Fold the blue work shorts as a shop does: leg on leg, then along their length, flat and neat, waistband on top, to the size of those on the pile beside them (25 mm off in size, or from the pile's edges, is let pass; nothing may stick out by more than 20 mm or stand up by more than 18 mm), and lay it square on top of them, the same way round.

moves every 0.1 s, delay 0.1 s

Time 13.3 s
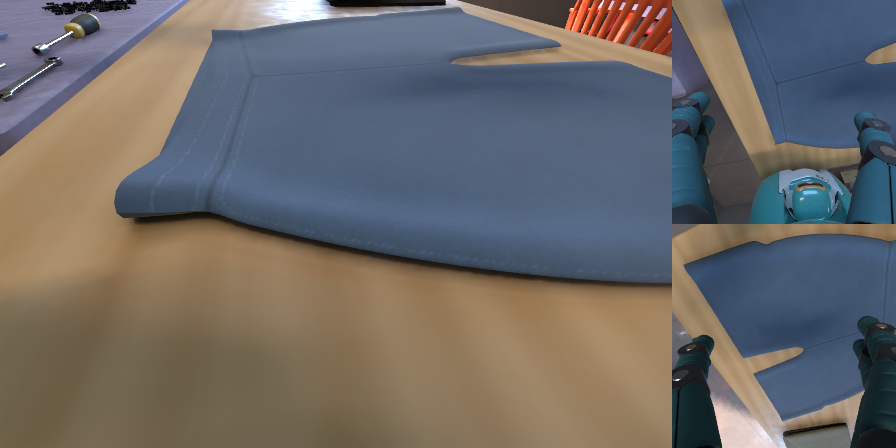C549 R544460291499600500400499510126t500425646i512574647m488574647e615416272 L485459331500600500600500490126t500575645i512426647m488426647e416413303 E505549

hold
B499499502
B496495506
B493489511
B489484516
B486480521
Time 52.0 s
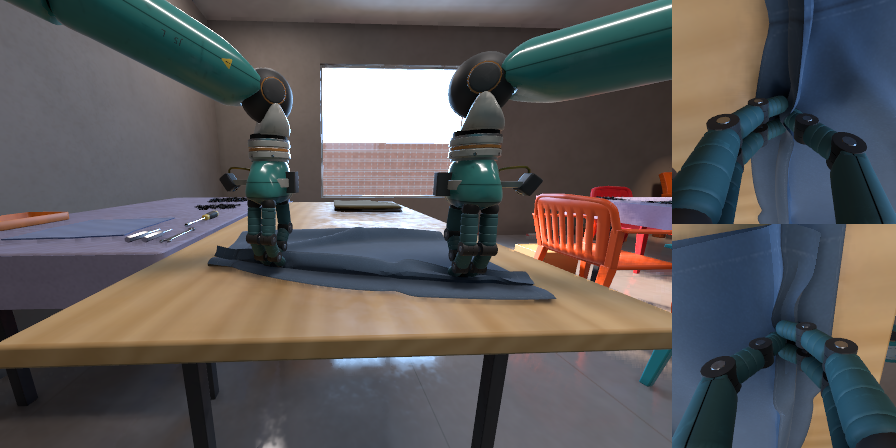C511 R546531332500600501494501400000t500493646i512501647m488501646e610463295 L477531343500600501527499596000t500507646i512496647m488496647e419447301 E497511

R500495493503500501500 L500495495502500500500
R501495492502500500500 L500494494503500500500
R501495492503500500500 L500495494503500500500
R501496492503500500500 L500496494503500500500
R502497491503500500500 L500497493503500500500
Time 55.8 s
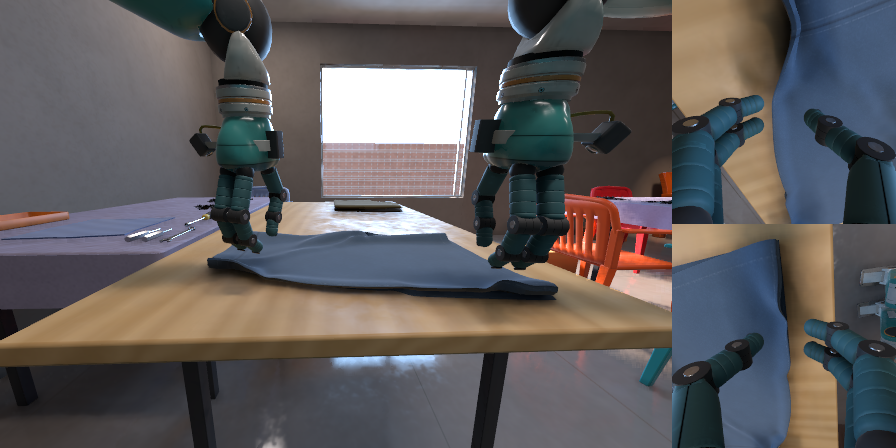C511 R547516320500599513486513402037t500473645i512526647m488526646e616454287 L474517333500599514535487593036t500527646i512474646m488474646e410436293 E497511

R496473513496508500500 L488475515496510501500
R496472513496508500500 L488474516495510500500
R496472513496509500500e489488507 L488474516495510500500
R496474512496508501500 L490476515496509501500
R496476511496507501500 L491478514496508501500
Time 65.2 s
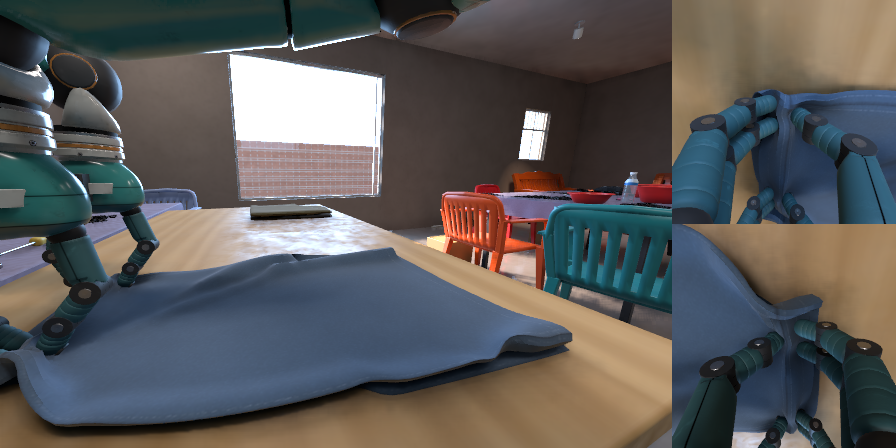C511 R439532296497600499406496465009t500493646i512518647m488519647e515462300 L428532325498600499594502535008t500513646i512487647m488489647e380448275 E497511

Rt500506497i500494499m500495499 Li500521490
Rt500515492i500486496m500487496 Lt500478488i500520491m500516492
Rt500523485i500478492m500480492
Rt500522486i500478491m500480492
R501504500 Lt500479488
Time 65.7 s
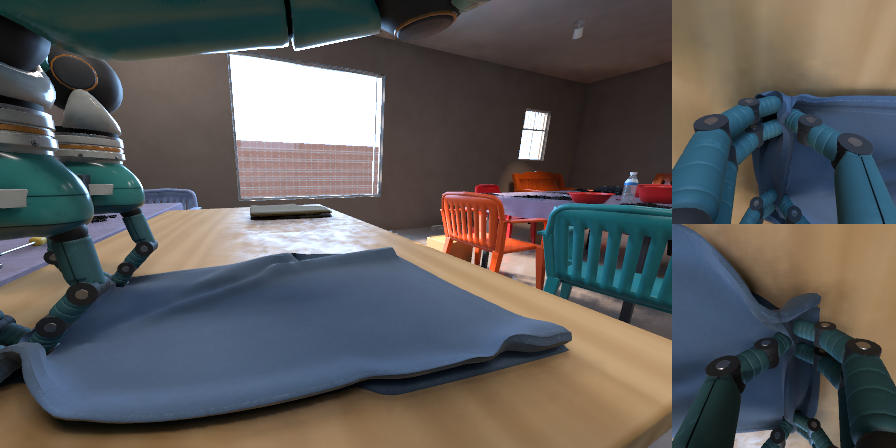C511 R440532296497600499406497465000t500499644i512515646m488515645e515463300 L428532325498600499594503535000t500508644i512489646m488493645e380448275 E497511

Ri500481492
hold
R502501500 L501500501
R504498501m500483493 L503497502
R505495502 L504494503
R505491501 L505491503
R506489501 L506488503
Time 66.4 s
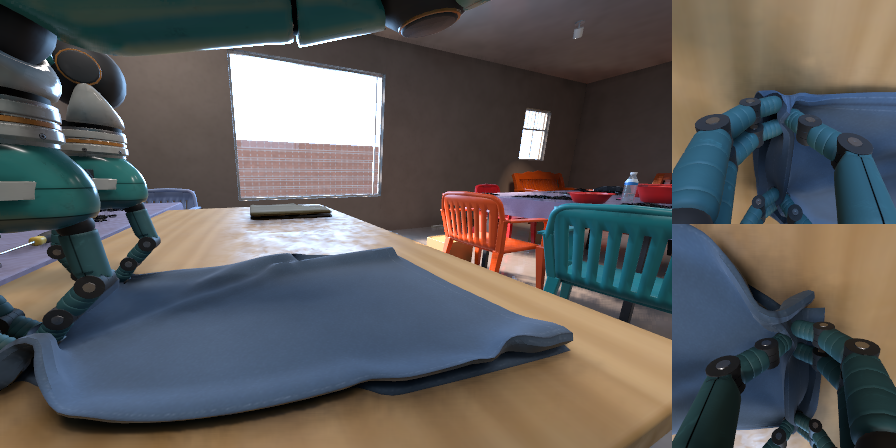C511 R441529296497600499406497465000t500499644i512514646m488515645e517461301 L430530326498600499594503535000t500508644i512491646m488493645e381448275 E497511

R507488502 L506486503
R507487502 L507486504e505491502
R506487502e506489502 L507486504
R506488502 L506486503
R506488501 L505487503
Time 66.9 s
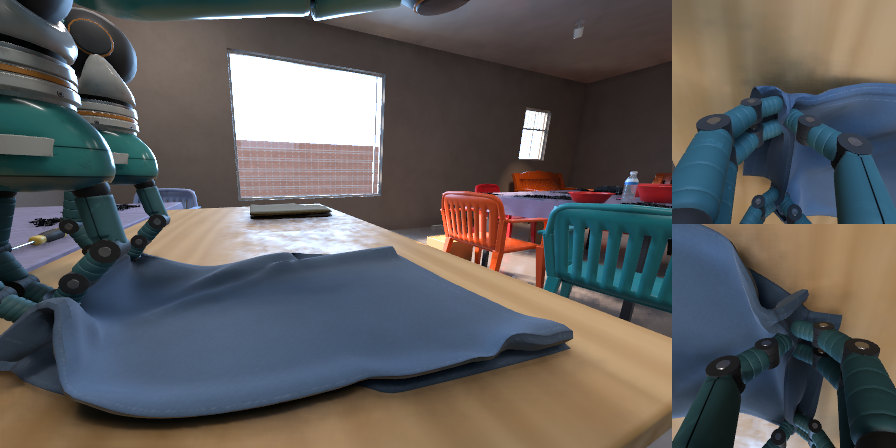C511 R445522298497600500406497465000t500499644i512514646m488514645e520456303 L433522327497600499594503534000t500508644i512491646m488493645e383444276 E497511

R505490501 L505489503
R504492501 L505491503
R502495501 L503494502
hold
hold
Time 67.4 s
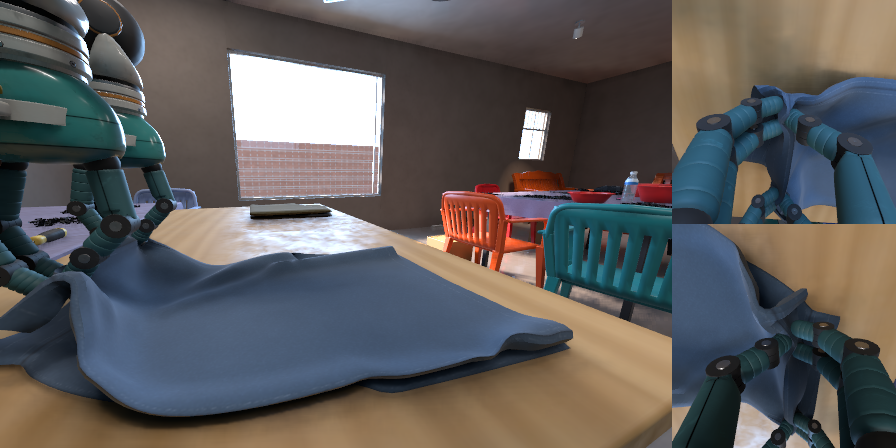C511 R447518298497600499406497465000t500499644i512514646m488514645e522454303 L435518327497600499594503534000t500508644i512491646m488493645e384443277 E497511

hold
hold
R498503500500501500500 L500500501499500499500
R496505501 L500500501497500499500
R494507502500501499500 L499500501496500499500
R492508502500502499500 L499500501496500498500
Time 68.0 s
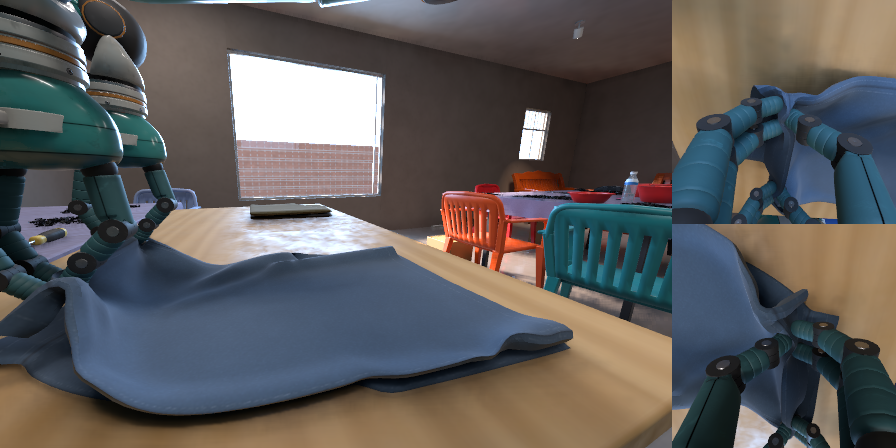C511 R445520299498600499406498467000t500499644i512514646m488514645e520455302 L435518328499600495594503534000t500508644i512491646m488493645e385443278 E497511

R491509502500503499500 L500500500495500498500
R491509502 L500499501495500498500
R491509502501502500500 L500500501495501498500
R492508502501502500500 L500500500495500498500
R494507502501502499500 L500500500496500498500
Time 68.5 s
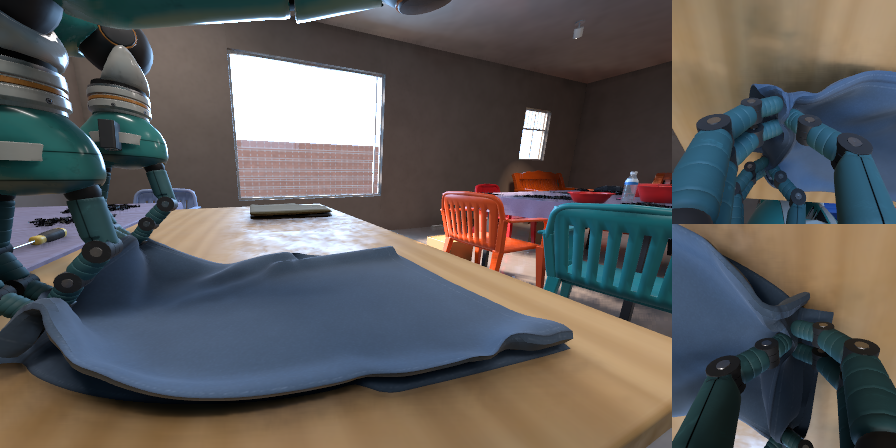C511 R440525300499600500404499471000t500499644i512514646m488514645e515459300 L435518328503599486594502534000t500508644i512491646m488493645e386444280 E497511

R495506502 L500500500497500499500
R497503501500501500500
L500500501499500500500
hold
L500500500
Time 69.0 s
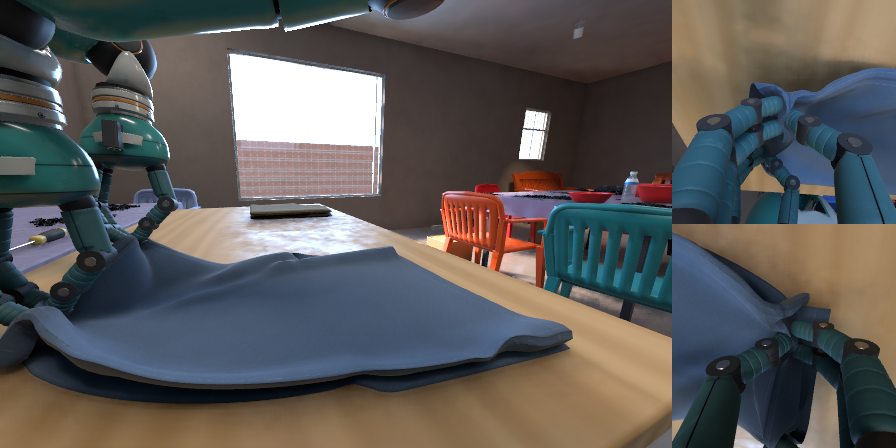C511 R439526300500600500404500472000t500499644i512514646m488514645e513460299 L435518328503598483594503534000t500508644i512491646m488493645e387445281 E497511

Rt500519488
Rt500506495i500493497m500494498
Rt500479502i500513500m500514501
Rt500460502i500525501m500526502
Rt500459502i500528501m500529501
Ri500521500
Rt500488499
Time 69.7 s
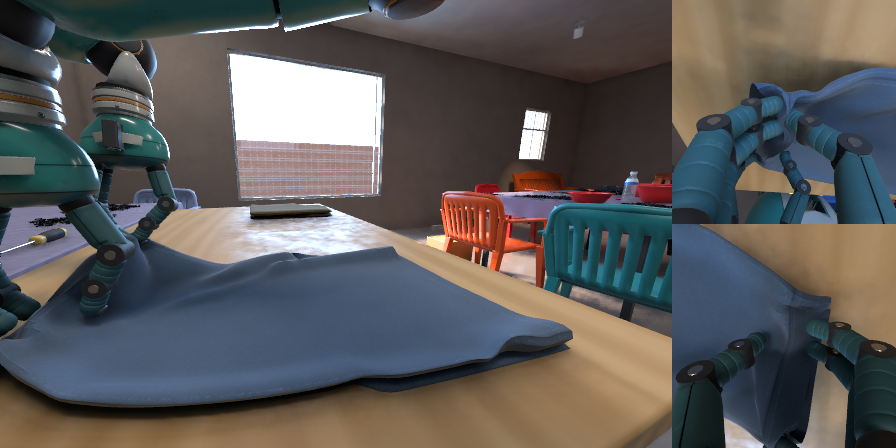C511 R439526300500600500404500472057t500463646i512536647m488537647e513460299 L435518328503598483594503534000t500508644i512491646m488493645e387445281 E497511

Ri500504500
Rt500499500m500501500
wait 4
R499498500
R499495500
R499494499
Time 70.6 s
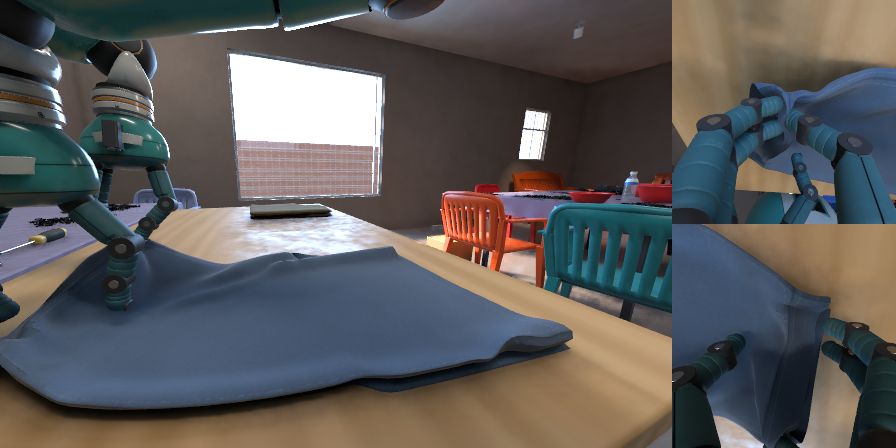C511 R439526300500600500404500472071t500455645i512543647m488543646e513459298 L435518328503598483594503534000t500508644i512491646m488493645e387445281 E497511

R499495499
R498495500
R498494500
R498495500501501499500
R496496501501503497500
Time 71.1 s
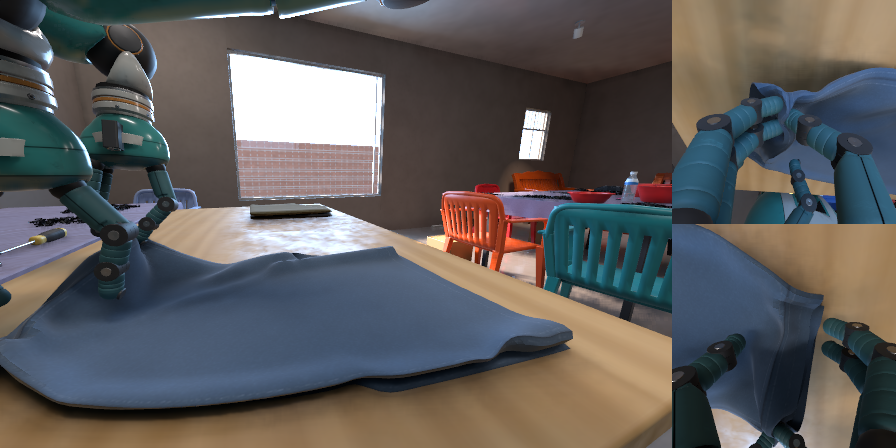C511 R438523300500600500404500473071t500455645i512543647m488543646e512458297 L435518328503598483594503534000t500508644i512491646m488493645e387445281 E497511

R494496501502504496500
R493496501503504496500
R493497502503505496500
R492498502503506496500
R492500501503506495500
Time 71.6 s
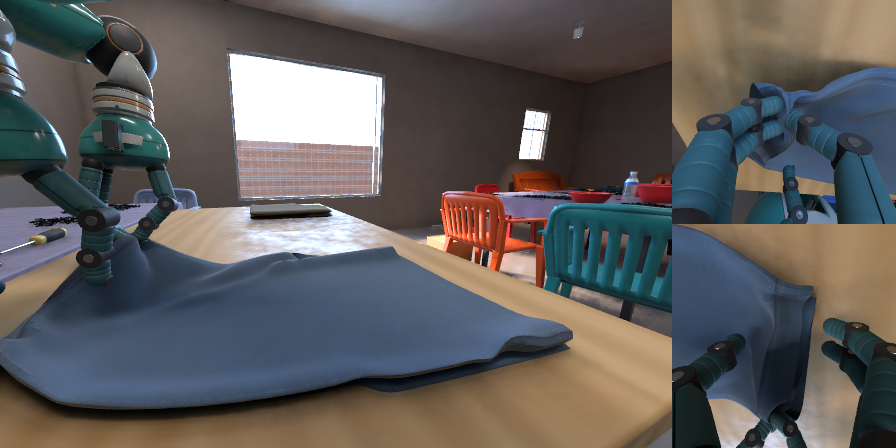C511 R435521301508600504402508481071t500455645i512543647m488543646e503457290 L435518328503598483594503534000t500508644i512491646m488493645e387445281 E497511

R492501501503505495500
R492503502503505496500
R493504502503505496500
R494503501503504496500
R495502500502503497500
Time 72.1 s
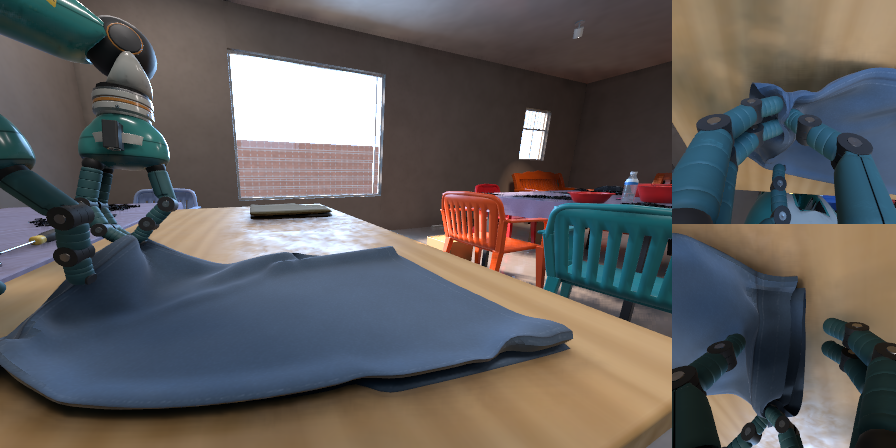C511 R431522302517598508402518491071t500455645i512543647m488543646e492461278 L435518328503598483594503534000t500508644i512491646m488493645e387445281 E497511

hold
R499501500501500500500
R500501501
hold
Rt500504500i500496500m500496500
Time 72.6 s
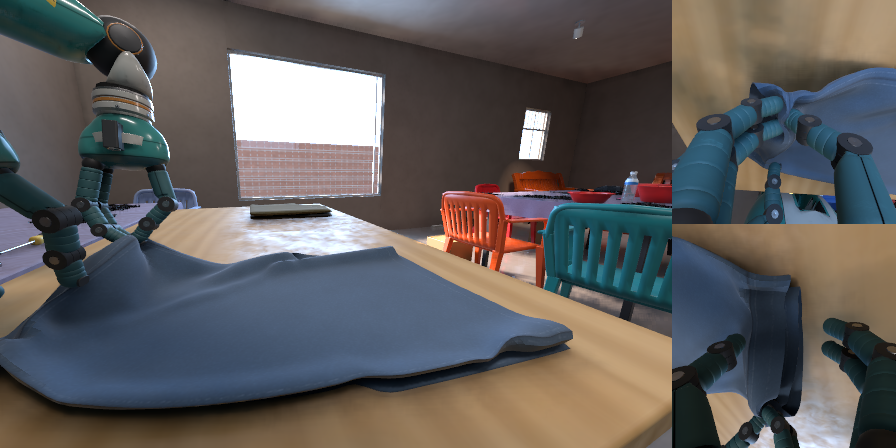C511 R430522302519598509402520493071t500455645i512543647m488543646e490462276 L435518328503598483594503534000t500508644i512491646m488493645e387445281 E497511

R505504500498498503500i500497500m500497500
R511507501496495507500t500513499i500491499m500490500e531489540
R514508501495494508500t500503500i500498500m500498500
R514509500495494508500t500512498i500490499m500490499
R512510499495495507500t500497500i500501500m500501500
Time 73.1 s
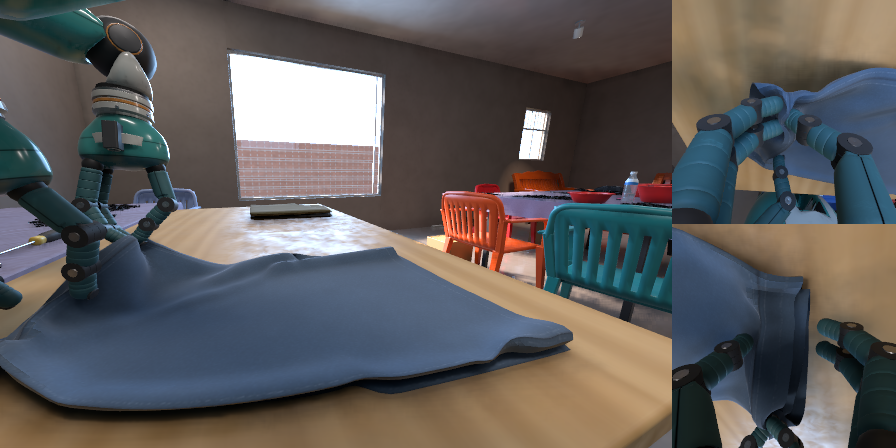C511 R434526302509599505402510486056t500464645i512537646m488537646e504460291 L435519328503598483594503534000t500508644i512491646m488493645e387445281 E497511

R509509500496496506500
R507508500497497504500
R505506500498498502500
R502506500499499501500
R500505500
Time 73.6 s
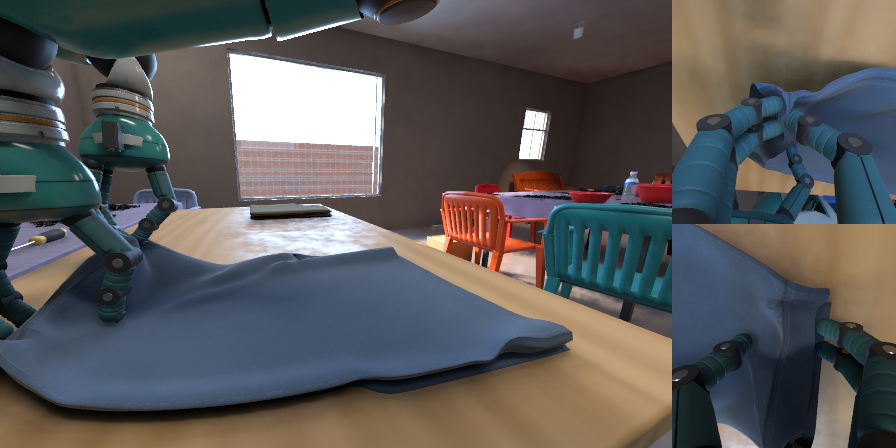C511 R438530302501600500402501479059t500462645i512537646m488537646e512462298 L435519328503598483594503534000t500508644i512491646m488493645e387445281 E497511

R500505500
R500504500
R500503500
hold
Rt500499501
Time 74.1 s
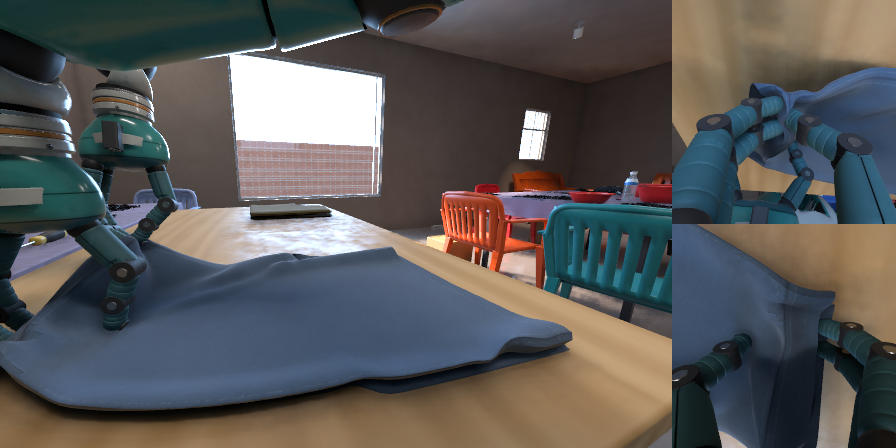C511 R438532302500600500402500479059t500461646i512537647m488537647e512463298 L435519328503598483594503534000t500508644i512491646m488493645e387445281 E497511

Ri500501501
Rt500499501m500501501
hold
Rm500502500
R501503500t500505500i500495500m500495500
R502503501
R503503501500500500500t500505500
R504503501t500505500i500495500m500495500
R504503501t500505500i500495500m500495500
R504503501t500505500i500495500m500495500
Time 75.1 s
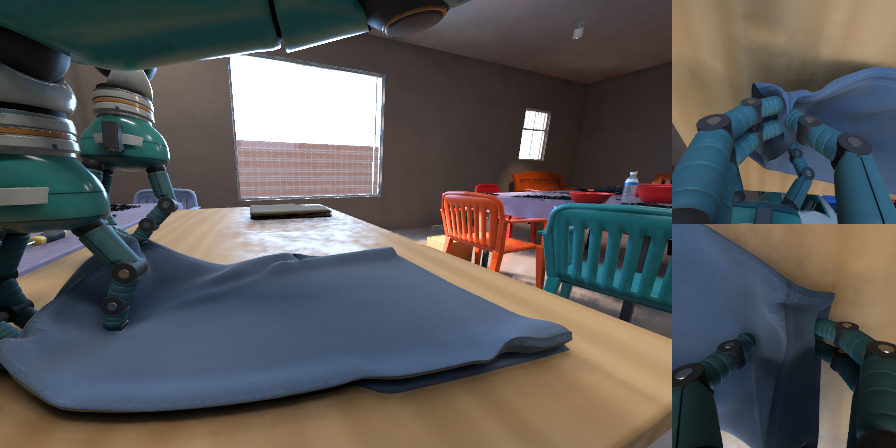C511 R439532302500600500402500479050t500466646i512533647m488533647e513463299 L435519328503598483594503534000t500508644i512491646m488493645e387445281 E497511

R503503501t500505500i500495500m500495500
R503503501t500505500i500495500m500495500
R504503501t500505500i500495500m500494500
R504503501t500505500i500494500m500495500
R504503501t500505500i500494500m500494500
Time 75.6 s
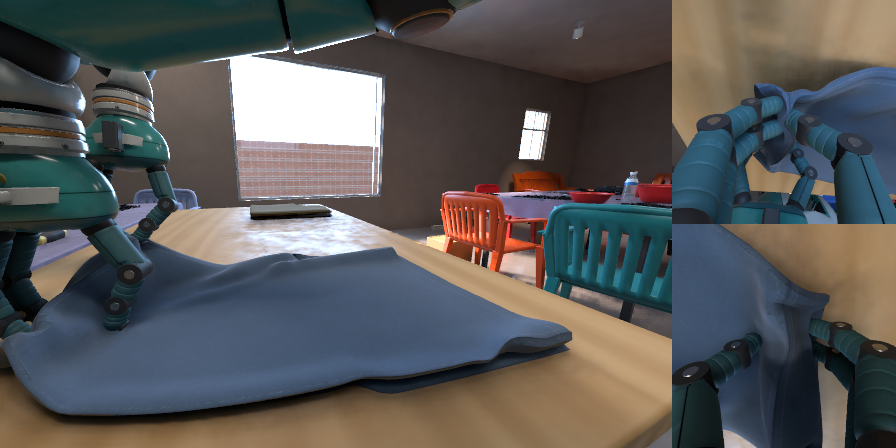C511 R441532303500600500402500479038t500472646i512528647m488527647e515462300 L435519328503598483594503534000t500508644i512491646m488493645e387445281 E497511

R504503501t500505500i500494500m500494500
R504503501t500505500i500494500m500494500
R503503501t500505500i500494500m500494500
R503503500t500505500i500494500m500494500
R504503500t500505500i500494500m500494500
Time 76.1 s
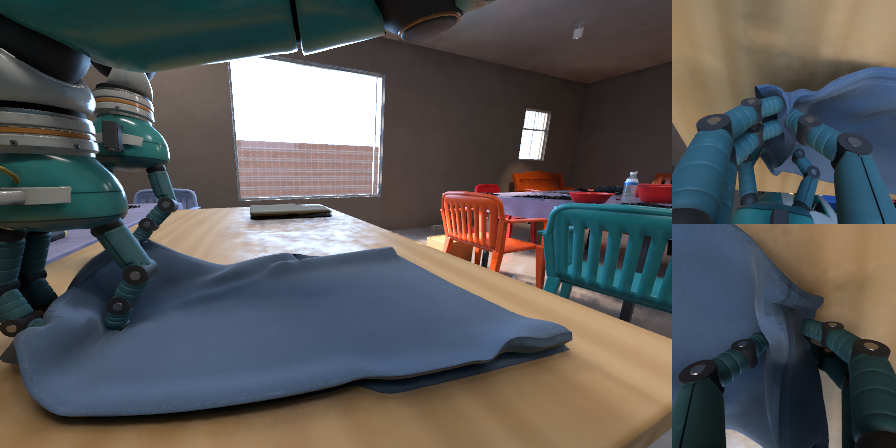C511 R442532303500600500402500479025t500479645i512521647m488520647e516462301 L435519328503598483594503534000t500508644i512491646m488493645e387445281 E497511

R504503501t500505500i500494499m500494499
R504503501t500505500i500494499m500494499
R503503501t500505500i500494499m500494499
R503503501t500504500i500495500m500495500
R503503500t500504500i500495500m500495500
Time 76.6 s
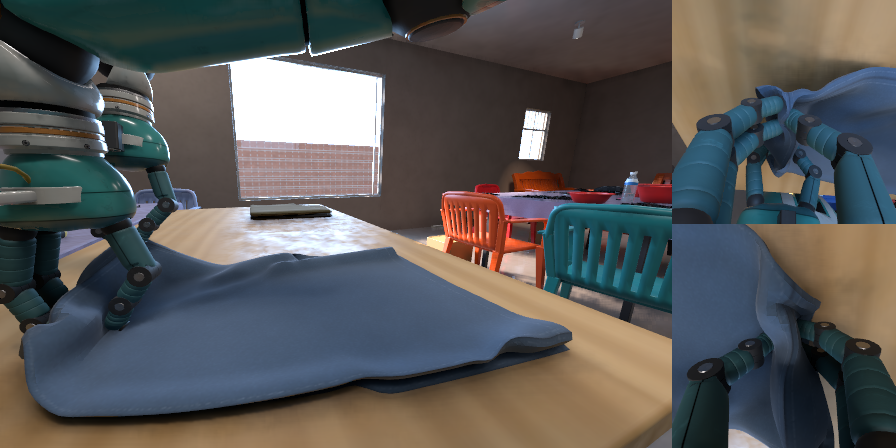C511 R444532303500600500402500479012t500485645i512515647m488513647e518462302 L435519328503598483594503534000t500508644i512491646m488493645e387445281 E497511

Rt500504500i500495500m500495500
Rt500505500i500494499m500494499
Rt500499500i500493499m500493499
Rt500499500i500493499m500493499
Ri500493499
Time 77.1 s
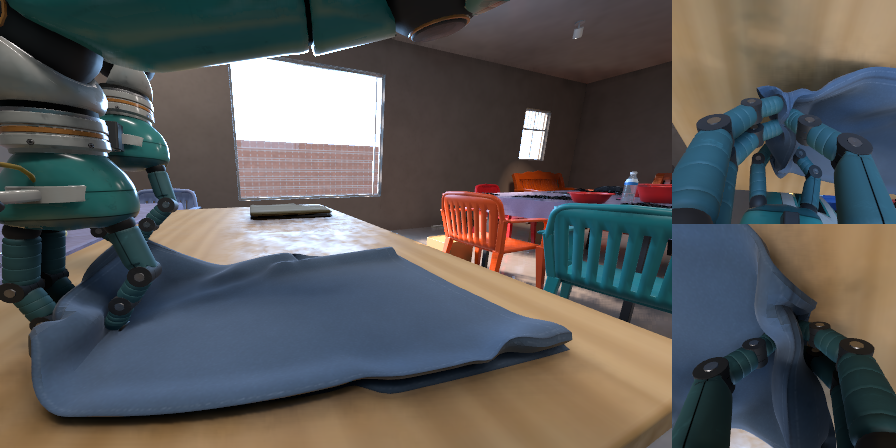C511 R445532303500600500402500479007t500486646i512511647m488509647e518462302 L435519328503598483594503534000t500508644i512491646m488493645e387445281 E497511

Ri500493499m500493499
Ri500493499m500493499
Ri500493499
Rt500505499i500495498m500496498
Rt500515494i500488494m500488494
R502503500t500524488i500481490m500482490 L501499501
R503499500500499500500t500527486i500478489m500479489e503495501 L501498501501500500500
R505495500500498500500i500479489 L502497501503500500500
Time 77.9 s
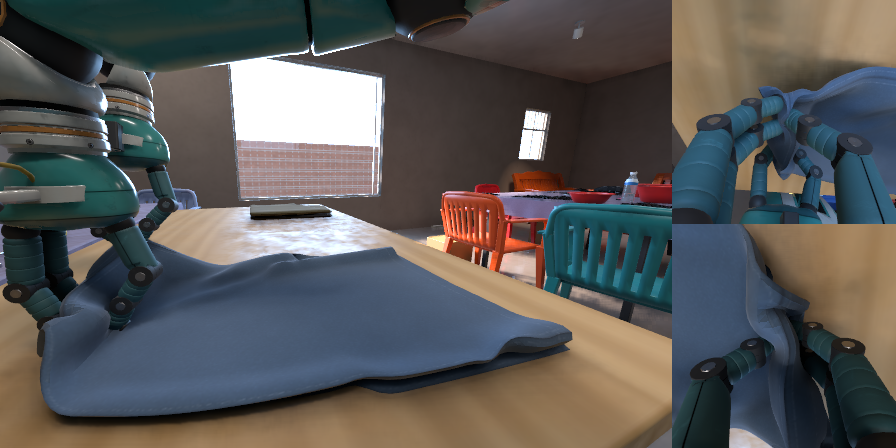C511 R445531303500600500402500479002t500487645i512506647m488505647e519461302 L435518328503598483594503534000t500508644i512491646m488493645e387445281 E497511

R505491500t500525487 L503496501503500501500
R506488500500498500500 L504496501503500501500
R506486500 L504495501504500501500
R506484501500498500500 L504495501504500501500
R506484500499497500500 L505495501504500501500
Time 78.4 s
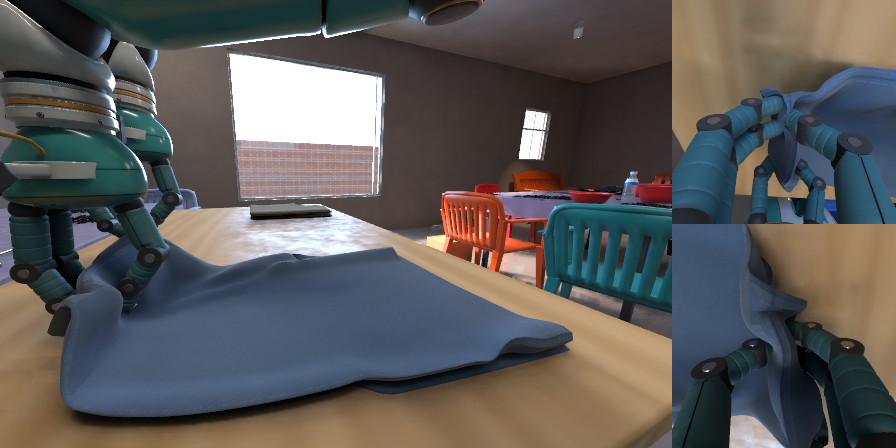C511 R448525304500600501403500476001t500487645i512506647m488504647e522457304 L437516328502599489594502534000t500508644i512491646m488493645e386443280 E497511

R507484500 L505495502504500501500
R507484500500498499500 L504495502504500501500
R506485500500497499500 L504495501504500500500
R506486500500498500500 L503495501503500500500
R505488500500499500500 L503496501503500501500
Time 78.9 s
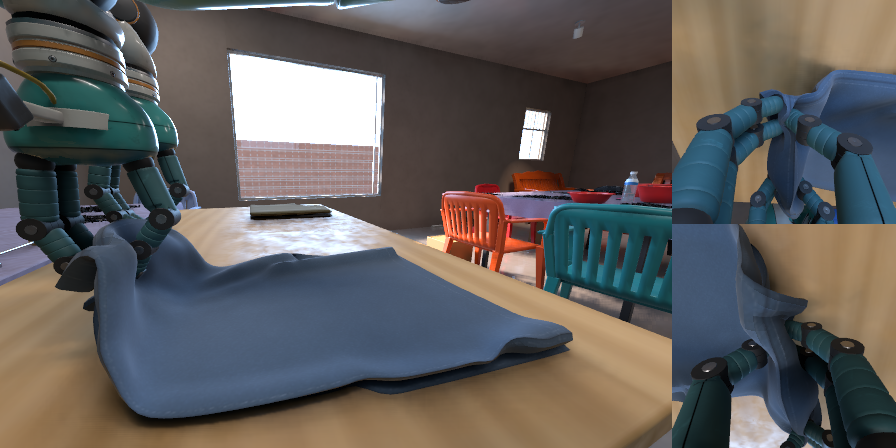C511 R451517304500600500404500471001t500487645i512505647m488505647e526453305 L440513329501600497594500534000t500508644i512491646m488493645e386442279 E497511

R504490500500499500500e505492500 L503497501503500501500
R503492500500499500500e504493500 L502498501
R502496499500499500500m500479489e503496500 L501499501501500500500
hold
hold
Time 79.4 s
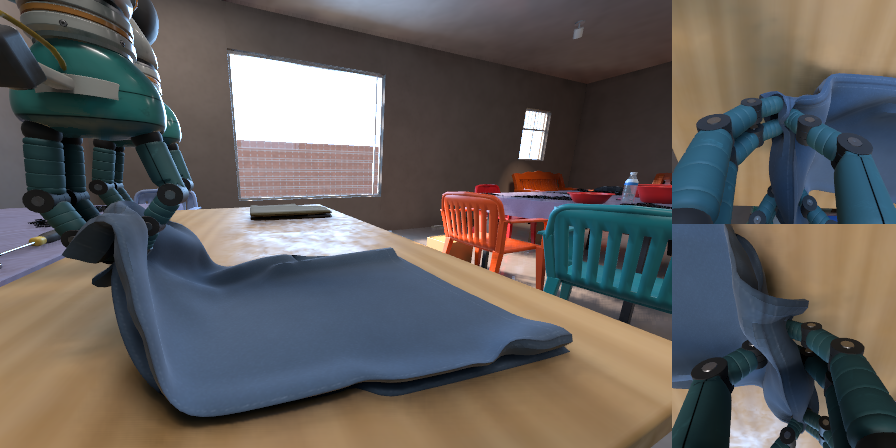C511 R453513304500600500405500469001t500487645i512505647m488505647e528450305 L441512330500600500594500534000t500508643i512491646m488493645e386441279 E497511

hold
hold
R503498501 L503498502500500501500
R507496502500500501500 L508495504
R511494502499499501500 L512492505500500501500e511493508
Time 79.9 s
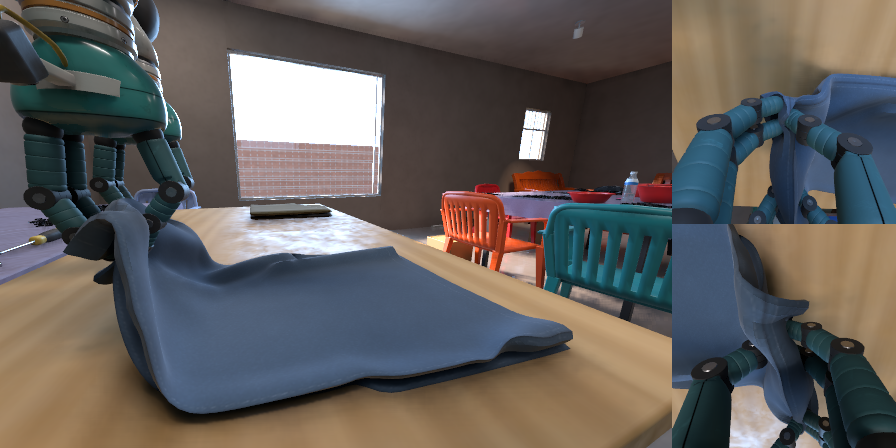C511 R454512304500600500405500469001t500487645i512505647m488505647e528449305 L441511330500600500594500534000t500508643i512491646m488493645e387441279 E497511

R513494502499499501500 L513491506499500502500
R514493502499499502500 L515490506499500502500
R515493503 L516490507
R515492503499499502500 L516489507500500502500
R515492502 L516489507499500502500
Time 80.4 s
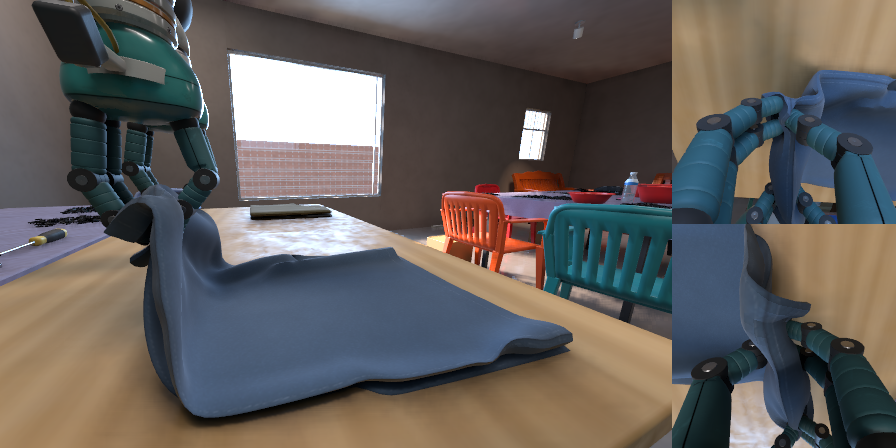C511 R461509306497600499406497467000t500487645i512505647m488505647e539448308 L450506333497600499594503534000t500508643i512491646m488493645e396437285 E497511

R515492502499499501500 L516490507499500502500
R513493502499499502500 L514491507500500502500
R511495502 L512492506
R509496501 L509494505500500501500
R505497500 L505496503
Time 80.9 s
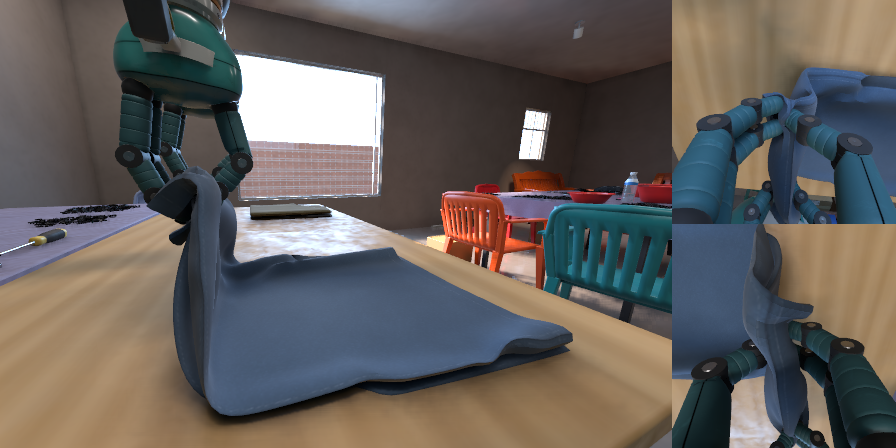C511 R468505308494600498406493466000t500487645i512505647m488505647e547447309 L458501336494600498594506534000t500508643i512491646m488493645e403436290 E497511

R502499499
hold
hold
hold
B501497500
B502492500
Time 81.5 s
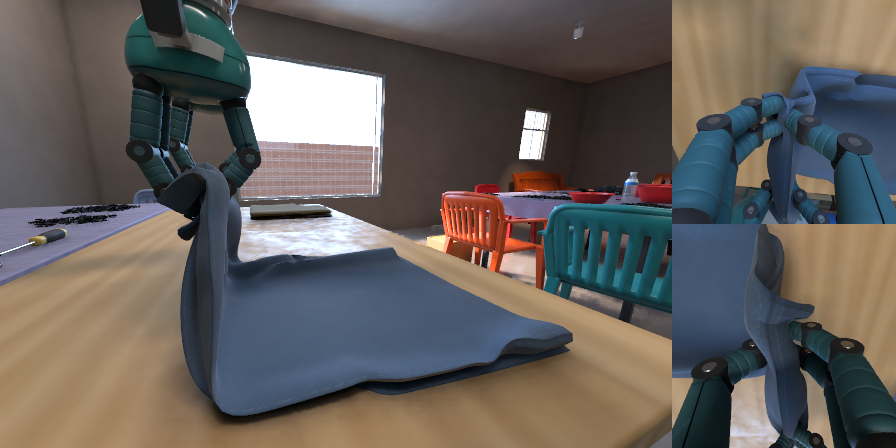C511 R469504308494600498406494466000t500487645i512505647m488505647e547447309 L459500336494600497594507534000t500508643i512491646m488493645e404435290 E497511

B504486500
B506480500
B508475500
B509471500
B510469500
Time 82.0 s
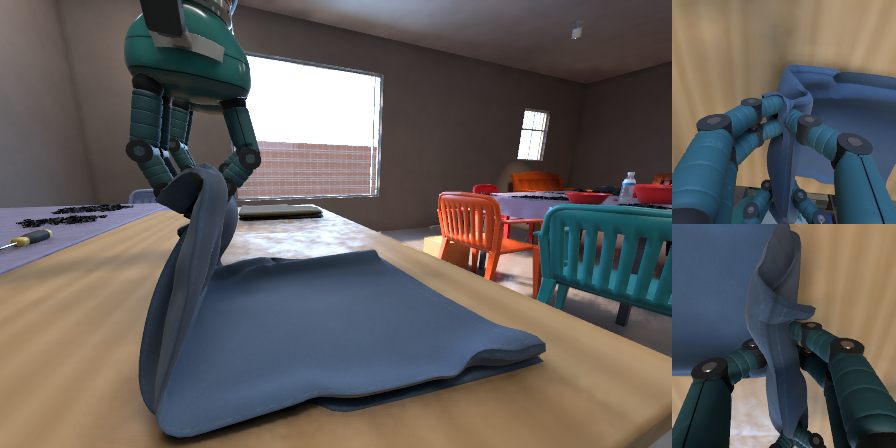C511 R469504308494600498406494466000t500487645i512505647m488505647e546447309 L459500336494600497594507534000t500508643i512491646m488493645e402435289 E497511

B510467500
B511465500
B511465500
B511466500
B510468500
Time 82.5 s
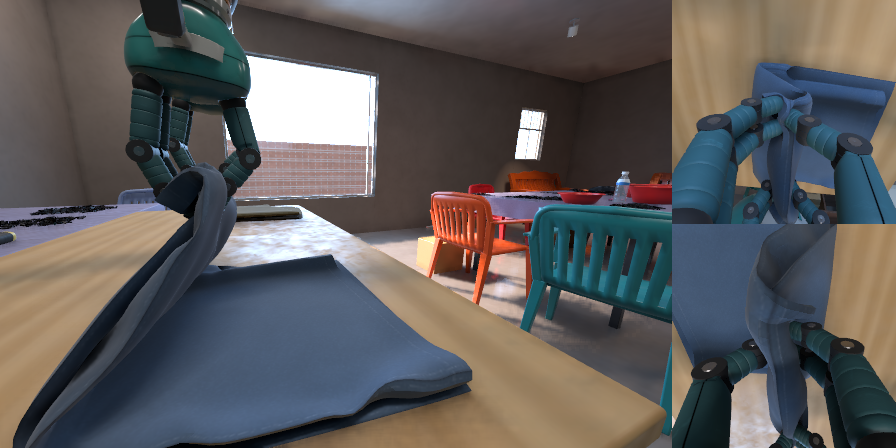C511 R469504308494600498406493466000t500487645i512505647m488505647e547447309 L459500336494600497594507534000t500508643i512491646m488493645e404435290 E497511

B509471500
B508475500
B507478500
B505483500
B503488500
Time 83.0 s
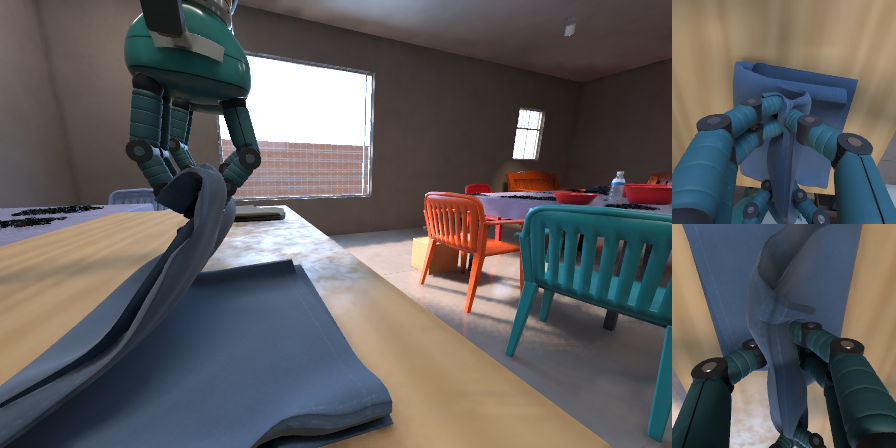C511 R469504308494600498406493466000t500487645i512505647m488505647e547447309 L458500336494600497594507534000t500508643i512491646m488493645e404435290 E497511

B502494500
R499500498500500500500
hold
hold
hold
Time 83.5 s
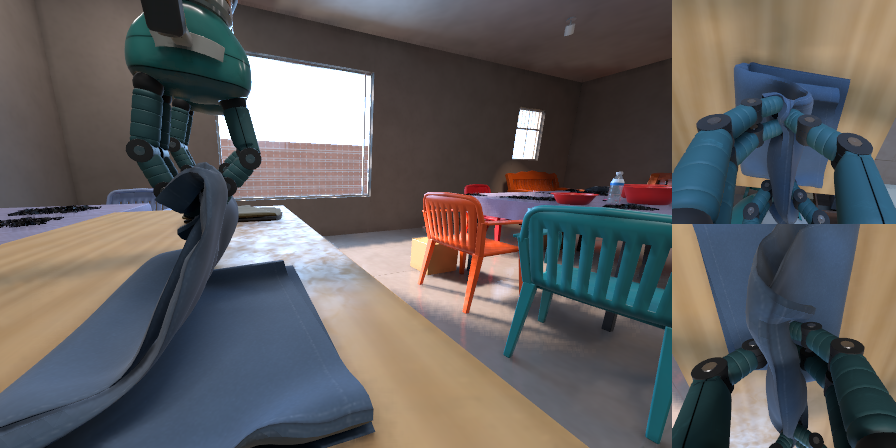C511 R469504308493600498406493466000t500487645i512505647m488505647e547447309 L459500336494600497594507534000t500508643i512491646m488493645e404435290 E497511

hold
hold
R500500500 L500500500500500500500
hold
hold
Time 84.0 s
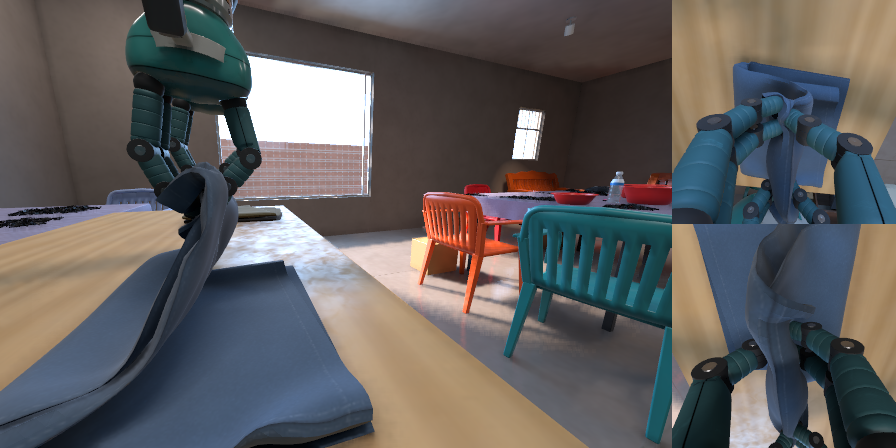C511 R469504308493600498406493466000t500487645i512505647m488505647e547447309 L459500336494600497594507534000t500508643i512491646m488493645e404435290 E497511

R503502500500500501500 L503502502500500502500
R506503501499500503500 L507504503499500503500
R509504503498500504500 L510506504499500504500
R511505503498500504500 L511507505499500504500
R512506503498500505500 L512507506498500505500
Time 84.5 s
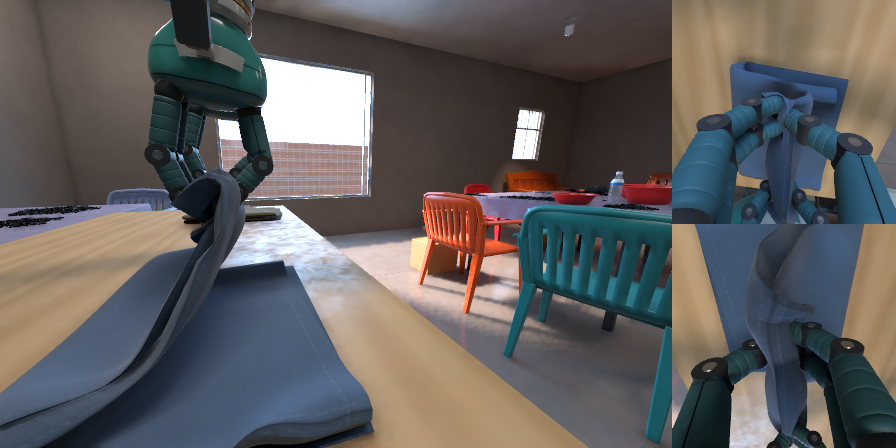C511 R472506309489599496407489466000t500487645i512505647m488505647e552449310 L462502337489599496594511533000t500508643i512491646m488493645e408436293 E497511

R512507503498500506500 L513508506498500506500
R513508504498500506500 L516510506498500506500t500480489
R514508504497500506500 L516511506498499506500
R515510504497500506500 L516512507498499506500
R515511505497500506500 L516513507498500507500
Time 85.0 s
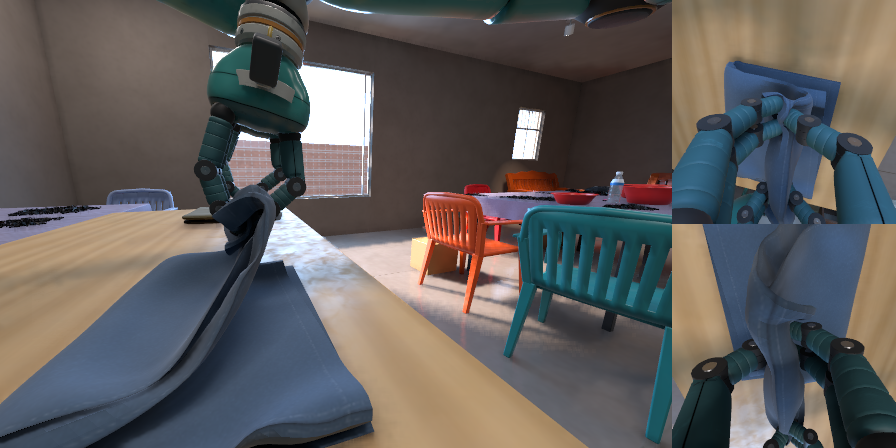C511 R479510311477597492409476467000t500488645i512505647m488505647e567456312 L471508340478597491591524533000t500507643i512491646m488493645e424439300 E497511

R515512505497500506500 L517514507498500507500
R516513504498500507500 L517515507498500507500
R515513504498500507500e528511495 L516516507498500507500
R515513504497500506500 L516516507498500506500
R514513504497500506500 L515515506498500506500
